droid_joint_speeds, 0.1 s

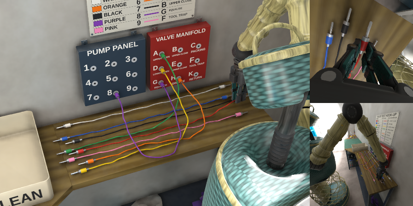R joints 141 17 -14 109 -11 -35 81, 641 -453 869, -10 -1 -99, -99 4 10, 14. Torso joints 589. Base. Camera -369 601 2007, 65 -40 -64, -52 -86 1

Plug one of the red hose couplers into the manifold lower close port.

[0.19, -0.01, 0.13, -0.06, -0.24, -0.26, -0.48, 1.00, -0.013, 0.000, 0.000, 0.00]
